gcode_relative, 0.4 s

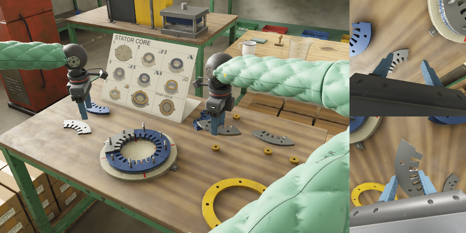R 808 -128 110, 0 -1 -100, 100 -4 0, 49. L 722 348 103, 0 -1 -100, -88 -47 1, 66. Base. Camera 50 -356 677, 74 38 -56, 43 -90 -3

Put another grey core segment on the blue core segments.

T1 G91 G1 X-80.8 Y95.7 Z-0.3 A0.2 B0.4 C-0.7 S39.5
T2 G91 G1 X12.2 Y60.6 Z-35.0 A0.4 B-0.1 C-23.3 S66.4
